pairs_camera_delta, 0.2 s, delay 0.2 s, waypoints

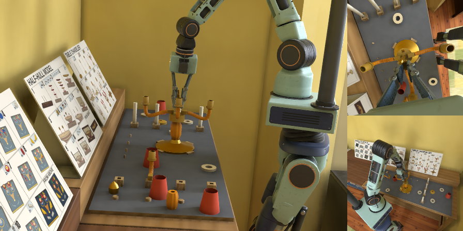R 17 -50 1822, -12 93 36, 99 11 4, 13. Base. Camera 1418, 6 -96 -26

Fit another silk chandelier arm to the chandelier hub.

position x=-1 y=+9 z=+3 rotation rx=-0.1 ry=+0.2 rz=-0.5 grip=-6 | base forward=-1 left=+0 turn_left=+0.0
